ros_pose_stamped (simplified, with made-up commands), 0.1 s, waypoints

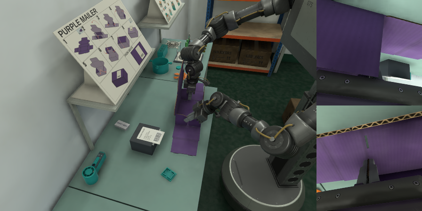R 538 -178 23, 6 -1 -100, 17 99 0, 2. L 575 28 53, 69 -15 -71, 21 98 0, 4. Base. Camera 670 771 841, 5 -73 -68, -100 -1 -5
right_pose: {position: {x: 0.5383, y: -0.1782, z: 0.0225}, orientation: {x: 0.084, y: 0.996, z: -0.002, w: 0.031}}
right_gripper: {position: 0.0023}
left_pose: {position: {x: 0.5747, y: 0.0280, z: 0.0525}, orientation: {x: 0.097, y: 0.919, z: -0.040, w: 0.381}}
left_gripper: {position: 0.0035}
base: {forward: 0.0000, left: 0.0000, turn_left: 0.000}

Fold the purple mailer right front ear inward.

right_pose: {position: {x: 0.5361, y: -0.1771, z: 0.0076}, orientation: {x: 0.087, y: 0.996, z: -0.001, w: 0.019}}
right_gripper: {position: 0.0043}
left_pose: {position: {x: 0.5785, y: 0.0295, z: 0.0500}, orientation: {x: 0.093, y: 0.918, z: -0.040, w: 0.383}}
left_gripper: {position: 0.0006}
